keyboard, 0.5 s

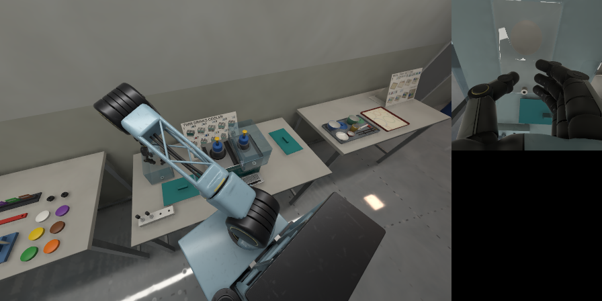R -485 895 629, 0 100 0, 93 0 38, 29, tips 0 -27 176, 30 25 178, 0 26 178, -30 25 178. Base. Camera 992, 0 78 63, 100 0 0

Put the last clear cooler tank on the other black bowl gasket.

> f17 w1
